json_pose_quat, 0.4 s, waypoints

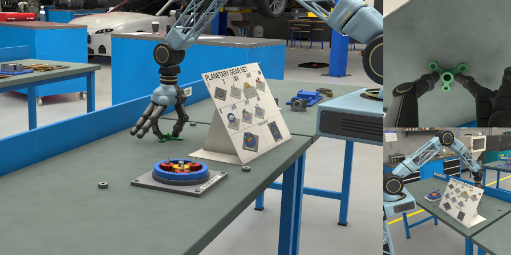R 813 -18 884, 0 0 -100, 40 92 0, 33, tips 0 -30 176, 30 125 157, 0 27 178, -30 121 160. Camera -345 1546 1351, 55 -81 -22, -82 -57 3
{"arm": {"position": [0.813, -0.018, 0.884], "rotation": [0.000, 0.205, 0.979, -0.001], "gripper": 0.033, "thumb": [0.000, -0.030, 0.176], "index": [0.030, 0.125, 0.157], "middle": [0.000, 0.027, 0.178], "ring": [-0.030, 0.121, 0.160]}}

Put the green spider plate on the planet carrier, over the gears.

{"arm": {"position": [0.813, -0.017, 0.885], "rotation": [0.002, 0.205, 0.979, -0.001], "gripper": 0.012, "thumb": [0.000, -0.028, 0.176], "index": [0.030, 0.124, 0.156], "middle": [0.000, 0.020, 0.178], "ring": [-0.030, 0.125, 0.157]}}
